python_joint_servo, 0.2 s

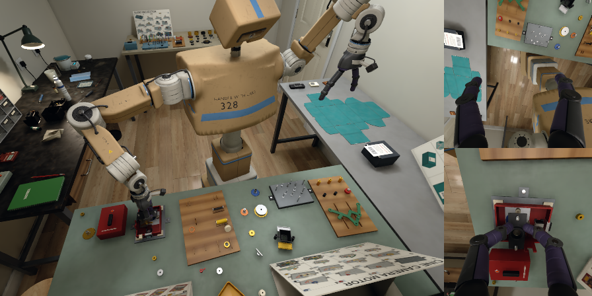R joints 91 83 -116 111 -66 -9 129, 248 -490 78, -1 0 -100, 98 -21 -1, 16, tips 0 -17 146, 0 16 147. L joints 165 28 -129 105 -84 60 -123, 298 281 478, 0 0 -100, 0 -100 0, 126, tips 0 75 146, 0 -74 147. Torso joints 587. Base. Camera 760 -382 888, -65 28 -71, 40 92 -1
right.servo_j([1.584, 1.443, -2.025, 1.943, -1.155, -0.157, 2.249])
right.gripper.move(0.016)
right.move_thumb(0.000, -0.017, 0.146)
right.move_index(0.000, 0.016, 0.147)
left.servo_j([2.880, 0.487, -2.255, 1.838, -1.468, 1.056, -2.150])
left.gripper.move(0.126)
left.move_thumb(0.000, 0.075, 0.146)
left.move_index(0.000, -0.074, 0.147)
torso.move(0.587)
base.move(0.000, 0.000, 0.000)

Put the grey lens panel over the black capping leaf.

right.servo_j([1.552, 1.427, -2.037, 1.920, -1.110, -0.165, 2.238])
right.gripper.move(0.002)
right.move_thumb(0.000, 0.002, 0.138)
right.move_index(0.000, -0.009, 0.135)
